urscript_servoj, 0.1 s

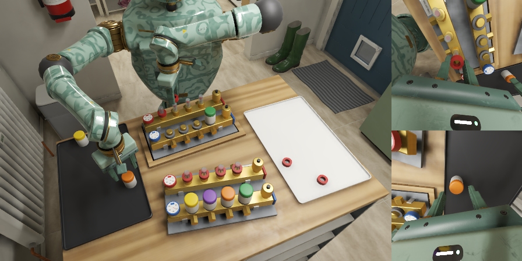R joints 119 26 -104 69 -109 107 -29, 626 -189 84, 0 0 -100, 58 -81 0, 55. L joints 138 9 -99 105 151 -95 9, 394 -24 148, 0 0 -100, 95 -33 0, 29. Torso joints 216. Base. Camera 1056 15 767, -63 3 -78, 10 99 -4
servoj([2.0791, 0.4594, -1.8174, 1.2021, -1.9019, 1.8759, -0.5099]) # right
rq_move(128) # right
servoj([2.4070, 0.1576, -1.7346, 1.8254, 2.6326, -1.6562, 0.1605]) # left
rq_move(187) # left
set_torso([0.216])
set_base([0.000, 0.000, 0.0000])

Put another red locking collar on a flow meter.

servoj([2.0773, 0.4577, -1.8166, 1.2019, -1.9029, 1.8735, -0.5071]) # right
servoj([2.3878, 0.1535, -1.7393, 1.8367, 2.6010, -1.6335, 0.1653]) # left
rq_move(255) # left
set_base([0.000, 0.000, -0.0002])
